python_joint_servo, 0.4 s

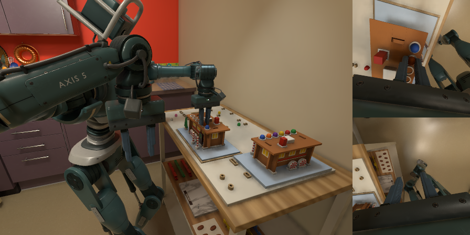R joints 101 77 -77 131 108 -106 -74, 310 -301 223, 0 0 -100, -76 -65 0, 40. L joints 87 34 -82 112 -90 97 22, 404 103 136, 0 0 -100, -82 -57 0, 16. Torso joints 424. Base. Camera 483 -604 446, -26 89 -38, 96 28 0
right.servo_j([1.765, 1.349, -1.342, 2.278, 1.883, -1.857, -1.294])
right.gripper.move(0.040)
left.servo_j([1.516, 0.602, -1.426, 1.948, -1.575, 1.693, 0.382])
left.gripper.move(0.016)
torso.move(0.424)
base.move(0.000, 0.000, 0.000)

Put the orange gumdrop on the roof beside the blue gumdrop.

left.servo_j([1.513, 0.602, -1.428, 1.948, -1.579, 1.691, 0.382])
left.gripper.move(0.031)
